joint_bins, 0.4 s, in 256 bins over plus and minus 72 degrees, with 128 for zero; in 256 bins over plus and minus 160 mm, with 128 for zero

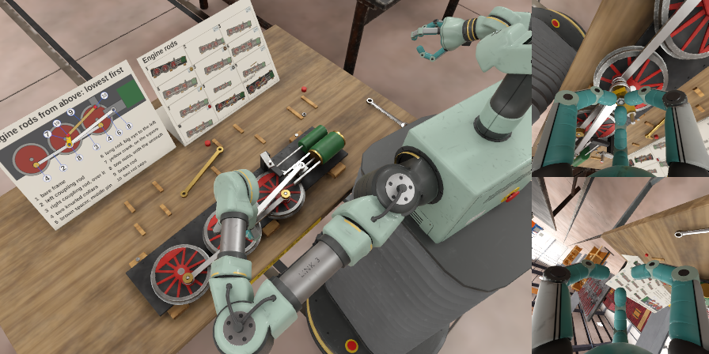R joints 62 88 -67 135 -136 44 104, 468 -312 212, 74 36 -57, -53 83 -16, 34, tips 0 -25 133, 22 13 133, -21 12 133. L joints 114 107 -117 139 -133 104 80, 248 442 101, 11 -3 -99, 18 98 0, 14, tips 0 15 133, 13 -7 133, -13 -7 132. Torso joints 371. Base. Camera -188 623 1071, 46 -28 -84, -52 -85 0

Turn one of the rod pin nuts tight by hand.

128 128 128 128 129 128 128 61 128 128 128 128 128 128 128 128 128 136 129 122 128 125 132 178 8 128 124 128 125 131 128 131 130 128 127 128 128 128
